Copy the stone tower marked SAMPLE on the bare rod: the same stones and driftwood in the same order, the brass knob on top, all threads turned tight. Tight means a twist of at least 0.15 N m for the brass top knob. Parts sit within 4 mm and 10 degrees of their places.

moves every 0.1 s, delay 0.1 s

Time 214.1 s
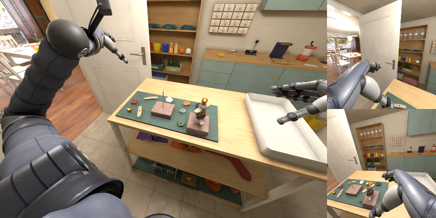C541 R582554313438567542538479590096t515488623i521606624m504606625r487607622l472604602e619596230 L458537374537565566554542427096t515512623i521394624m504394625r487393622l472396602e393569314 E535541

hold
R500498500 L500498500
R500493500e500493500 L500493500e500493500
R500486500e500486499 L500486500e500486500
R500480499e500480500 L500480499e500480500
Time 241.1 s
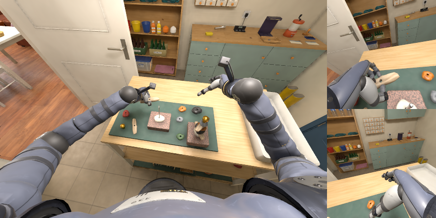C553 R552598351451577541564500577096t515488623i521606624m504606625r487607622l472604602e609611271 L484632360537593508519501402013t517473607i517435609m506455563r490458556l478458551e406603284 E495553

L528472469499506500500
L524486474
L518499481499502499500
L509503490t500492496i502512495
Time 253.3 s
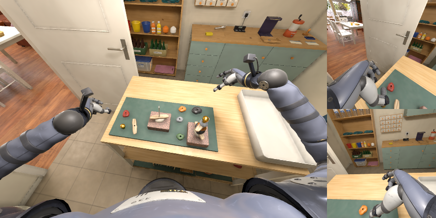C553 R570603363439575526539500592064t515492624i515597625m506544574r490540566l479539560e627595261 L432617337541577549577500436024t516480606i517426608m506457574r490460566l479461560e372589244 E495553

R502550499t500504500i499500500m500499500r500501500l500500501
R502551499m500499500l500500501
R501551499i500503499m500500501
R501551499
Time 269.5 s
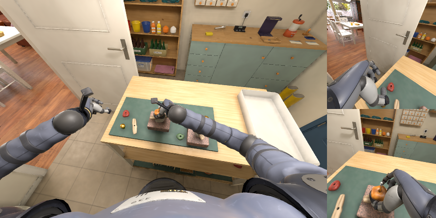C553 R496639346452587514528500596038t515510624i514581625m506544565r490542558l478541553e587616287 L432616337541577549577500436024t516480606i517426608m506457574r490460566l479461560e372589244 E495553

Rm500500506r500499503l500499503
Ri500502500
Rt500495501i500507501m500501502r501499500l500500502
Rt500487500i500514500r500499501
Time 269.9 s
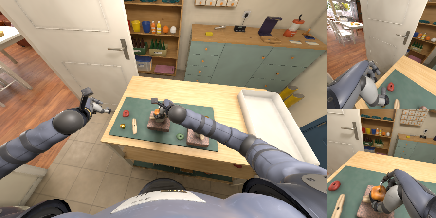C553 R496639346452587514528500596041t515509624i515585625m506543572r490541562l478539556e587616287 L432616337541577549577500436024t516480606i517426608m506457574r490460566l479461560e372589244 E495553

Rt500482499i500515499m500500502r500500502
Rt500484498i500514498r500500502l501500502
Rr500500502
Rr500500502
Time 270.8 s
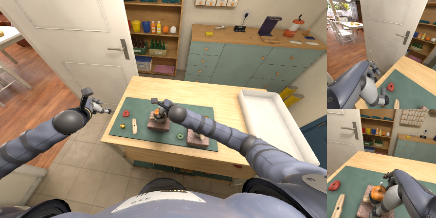C553 R496639346452587514528500596071t515488623i516604624m506543574r490540566l479539559e587616287 L432616337541577549577500436024t516480606i517426608m506457574r490460566l479461560e372589244 E495553

Re511476520
Re510474521
Re508474521
Re506473520
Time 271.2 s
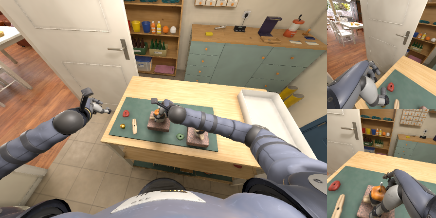C553 R496639346452587514528500596071t515488623i516604624m506543574r490540566l479539559e591607295 L432617337541577549577500436024t516480606i517426608m506457574r490460566l479461560e372589244 E495553

Re505472519
R501495499t500506501i499494501e504475516 L497499498
R503485498t500512501i499488501e504481510 L489497494
R500473495499503499500t500514501i499488500e497487509 L477494489
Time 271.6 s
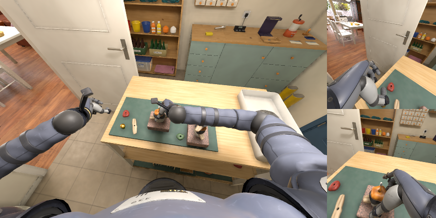C553 R496638346452586514528500596069t515489623i515602625m506543574r490540566l479539559e593596303 L432616337541577549577500436024t516480606i517426608m506457574r490460566l479461560e371588243 E495553

R489461491499509498500t500512498i500493499e477492516 L466494483
R474463488498514498500t500511492i500492490e454493524 L458495479501500500500
R460483486498517497500t501513483i501488482e435500522 L455496478
R453505486498518496500t501510485e425510512 L460496481
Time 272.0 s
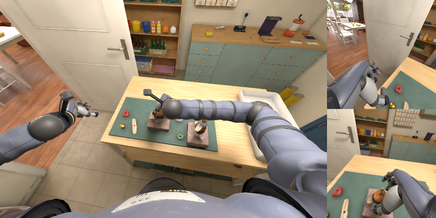C553 R492624343455588518540501592045t515506622i515588624m506543574r490540566l479539559e583591310 L417614330541577550577501436024t516480606i517426608m506457574r490460566l479461560e363567231 E495553

R454523487498517497500t500503499i501499499m500500499e428518499 L469497485
R460534489498517497500t499500498i500500498m500501500e436521490 L480499490
R465540490498517497500t499501499i500498498e442520483 L491499495
R468544492498517497500t500506496i501493494m500500498r500500498l500500498e446518478
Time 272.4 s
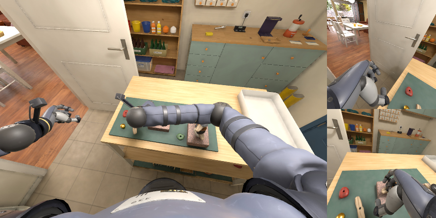C553 R473633337466590526563501578033t516514613i516580613m506543574r490540566l479539559e553598311 L404613323541576550577500436024t516480606i517426608m506457574r490460566l479461560e365540224 E495553

R471546494498517497500t500509498i501492497m500500497r500500497e450516475
R476544495498515498500t501500498i500501500m500499500r500500501l500499500e456513475
R484535497499509499500t500497498m500500502r500500502l500500501e470508481
R492523500500504500500r500500502
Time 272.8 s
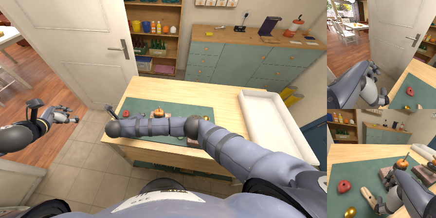C553 R461653335477593530580500559022t516521608i517572607m506544572r490540564l479539558e531605300 L403613323541576550577500436024t516480606i517426608m506457574r490460566l479461560e365539224 E495553

R498510501l500500501
R500502500
hold
hold
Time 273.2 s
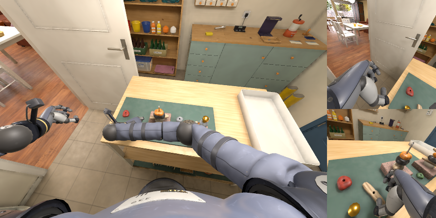C553 R458659335479593531583500556029t516516607i516577608m506544574r490540566l478539560e526606297 L403613323541576550577500436024t516480606i517426608m506457574r490460566l479461560e365539224 E495553

R499505502500497500500
R499511504500493500500
R498518507501490500500
R496522508501488501500
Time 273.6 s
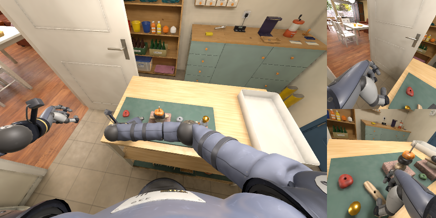C553 R458661336477593530580500561030t516516607i516577608m506544574r490540566l478539560e527606297 L403613323541576550577500436024t516480606i517426608m506457574r490460566l479461560e365539224 E495553

R496521507500491501500e504510493
R496516505500495501500e500508492
R497509502e498499499
Re498492506 L500500500
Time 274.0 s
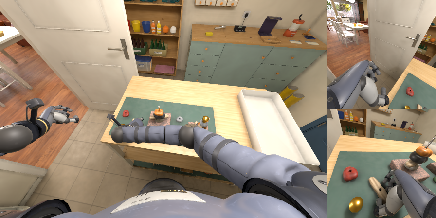C553 R456670338472592527571500570030t516516607i516577608m506544574r490540566l478539560e528609295 L403613323541576550577500436024t516480606i517426608m506457574r490460566l479461560e365539224 E495553

Rt500502500i500496500e498490508
R500503501t501505500i501495500
R499506502i501495500
R499504501t501505500i501495500
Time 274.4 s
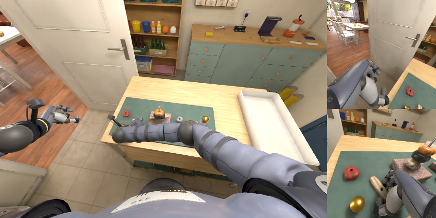C553 R455672339472592528571500571026t516518607i516574608m506544574r490540566l478539560e527607297 L403613323541576550577500436024t516480606i517426608m506457574r490460566l479461560e365539224 E495553

R499501500i500495500
Ri500497500
Ri500501500
Rt500499499i501498499
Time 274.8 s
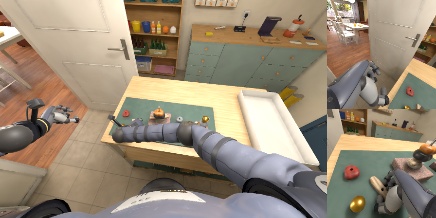C553 R455673339472592527571500571019t517523607i517570608m506544574r490540566l478539560e526607297 L403613323541576550577500436024t516480606i517426608m506457574r490460566l479461560e365539224 E495553

Rt500503498i501493497m500500498r500501498l501500498
Rt500507498i501489496m500500497r500500497
Rt500507498i501492497m500500497l501501497
Rt500509498i501492498m500500497r500500497l501500497
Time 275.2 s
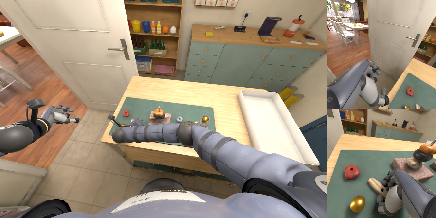C553 R455673339472592527571501571016t517524606i518565606m506544572r490540564l479539558e526607296 L403613323541576550577500436024t516480606i517426608m506457574r490460566l479461560e365539224 E495553

Rt501508498m500500497r500500497
R501499500t501508498i501493498m500500497r500500497l500500498
R501490500t501509497i501491497m500500497r500500497l500500498e504504500
R502478501t501505498i501493498m500500497l500500498e508504501
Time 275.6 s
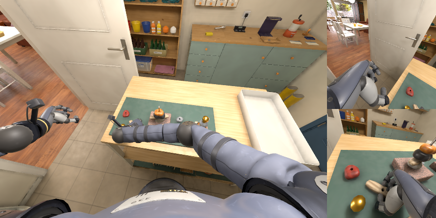C553 R455673339472592527571500571012t517527606i518564607m506544568r490540561l479539555e527607296 L403613323541576550577500436024t516480606i517426608m506457574r490460566l479461560e365539224 E495553

R506463501500499500500t501503499i501494498m500500497r500501497l500501498
R511452503t501504498i502493497m500500497l500501498
R517449504501499500500t501505497i502491496m500501498e522483524
R523451505t500506496m500501498r499501498l500501499e525480525
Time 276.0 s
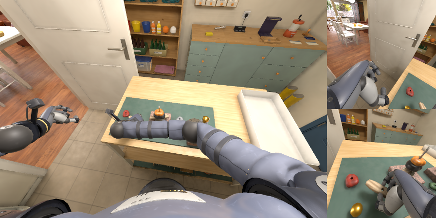C553 R458657340472592527570501571012t517528607i518565608m506544564r490541558l479540553e533606300 L403613323541576550577500436024t516480606i517426608m506457574r490460566l479461560e365539224 E495553

R528454505500499499500t500507497i501489495l500501499e529479523
R532456506499498499500e532480520
R537459507r500502499l500501499e536483516
R540463507500499500500t501507496e538484513
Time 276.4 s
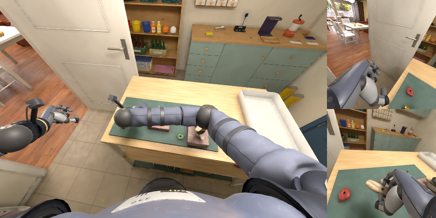C553 R470636342471592527569500573012t517528607i517565608m506545563r490541556l478541551e546597310 L403613323541576550577500436024t516480606i517426608m506457574r490460566l479461560e365539224 E495553

R544469508500499500500e542486509
R546477509500499500500e545488505
R538491507
R525505505t501506497i502490495
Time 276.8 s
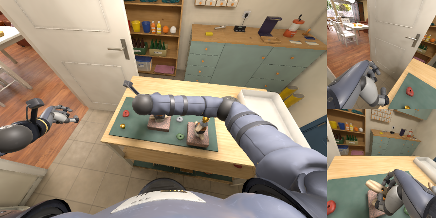C553 R488622345471592527567500574012t517528606i517565608m506545563r490543556l478542551e564591314 L403613323541576550577500436024t516480606i517426608m506457574r490460566l479461560e365539224 E495553

R512508503t501505497i502491495
R503503501t500501498i501495497
R500500500500500499500
Rt500501499
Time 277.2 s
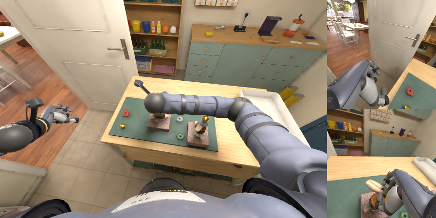C553 R495624347471592527567500574012t517528606i518565608m506545563r490543556l478542551e572591313 L403613323541576550577500436024t516480606i517426608m506457574r490460566l479461560e365539224 E495553

Ri501495498
R500502499500498500500
R499505498500496500500
R499507498
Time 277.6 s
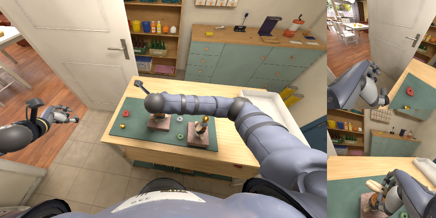C553 R495624347471592526566500575013t517527606i518565607m506545563r490543556l478542551e572591313 L403613323541576550577500436024t516480606i517426608m506457574r490460566l479461560e365539224 E495553

R500508499
R500508500
R500508500
R500511500
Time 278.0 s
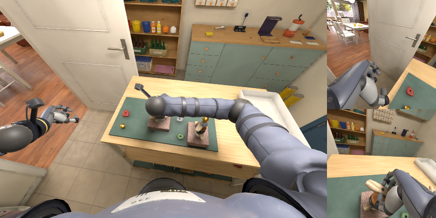C553 R495628346471592525564500576013t517527606i518564607m506545563r490543556l478542551e573593312 L403613323541576550577500436024t516480606i517426608m506457574r490460566l479461560e365539224 E495553

R500514500
R500516500e502504497
R500517500e502504497
R500514500e501504497
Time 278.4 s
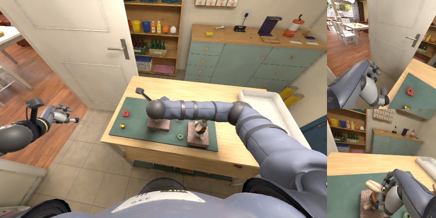C553 R495634346470592525564500576012t517527606i518565607m506545563r490543556l478542551e573595311 L403613323541576550577500436024t516480606i517426608m506457574r490460566l479461560e365539224 E495553

R500509500
R500505500
Ri501496499
Rt500501500i500499500
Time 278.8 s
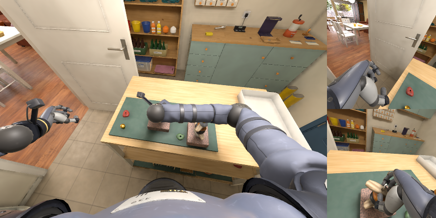C553 R495639346470592525564500576012t517527606i518565607m506545563r490543556l478542551e573597310 L403613323541576550577500436024t516480606i517426608m506457574r490460566l479461560e365539224 E495553

R500499500t500499500i500501500
Rt500497500i500502500
Rt500496501i500503499
Rt499495501i499504500
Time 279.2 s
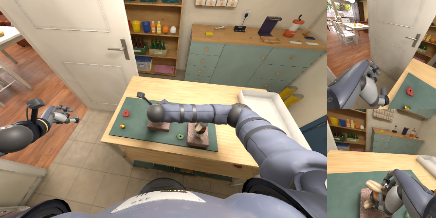C553 R495638346470592525564500576014t517526607i518566608m506545563r490543556l478542551e573597310 L403613323541576550577500436024t516480606i517426608m506457574r490460566l479461560e365539224 E495553

Rt499495500i499507500m500499505r500499502l500499501
Rm500498507r500498506l501498505
Rm500499509r500498504l500498504
Rr500500502l500500502
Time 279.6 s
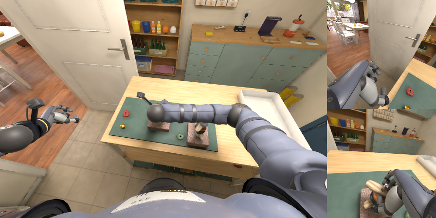C553 R495638346470592525564500576023t517521607i517572608m506544567r490542558l478541552e573597310 L403613323541576550577500436024t516480606i517426608m506457574r490460566l479461560e365539224 E495553

Rt500499501i499502502r500500501l500500501
Rt501495509i498508511r500500502
Rt502484516i498521517m500500501l500500502
Rt498474515i499527513m500500502r500500502l501499502
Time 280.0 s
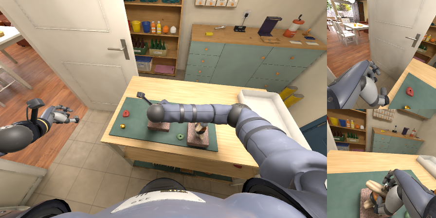C553 R495638346470592525564500576026t517519609i516576611m506544572r490541561l478540555e573597310 L403613323541576550577500436024t516480606i517426608m506457574r490460566l479461560e365539224 E495553

Rt500474508i501521505r500500502l501499503
Rt498483501r500500502l501499503
Rt499493499i500503499r500500502
Rt499497499r500500502
